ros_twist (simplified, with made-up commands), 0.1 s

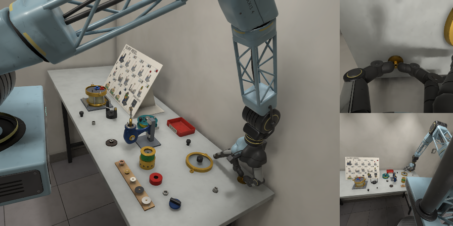R 787 -35 15, 13 6 -99, -5 100 5, 6, tips 0 -17 158, 30 124 157, 0 12 160, -30 124 157. Camera 199 -487 603, 43 77 -47, 90 -43 11

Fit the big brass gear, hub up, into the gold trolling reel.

twist: {linear: {x: 0.000, y: 0.000, z: 0.000}, angular: {x: 0.00, y: 0.00, z: 0.00}}
gripper: {position: 0.000}
thumb: {thumb_x: 0.000, thumb_y: -0.010, thumb_z: -0.010}
index: {index_x: 0.000, index_y: 0.000, index_z: 0.000}
middle: {middle_x: 0.000, middle_y: -0.010, middle_z: 0.000}
ring: {ring_x: 0.000, ring_y: 0.000, ring_z: 0.000}
